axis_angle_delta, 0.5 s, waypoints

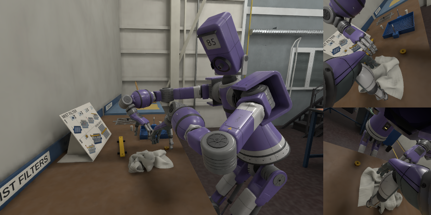R 515 -136 118, 0 0 -100, -88 47 0, 86, tips 15 -4 124, 21 96 126, 4 98 125, -12 98 122. L 407 6 120, 0 0 -100, -64 76 0, 85, tips 15 4 124, 21 -96 126, 4 -97 125, -12 -98 122. Base. Camera 490 782 465, -9 -98 -19, -100 9 0

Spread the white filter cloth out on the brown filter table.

right position: 1.2 0.1 -4.3; rotation: -0.63 -0.60 -0.49 0.4; gripper: 4.6; thumb: 0.0 1.9 0.0; index: 0.0 -1.8 0.0; middle: 0.0 -1.8 0.0; ring: 0.0 -1.9 0.0
left position: -1.2 0.0 -4.3; rotation: -0.64 -0.75 -0.19 0.1; gripper: 4.6; thumb: 0.0 -1.9 0.0; index: 0.0 1.8 0.0; middle: 0.0 1.8 0.0; ring: 0.0 1.9 0.0
base: 0.0 -0.1 0.0
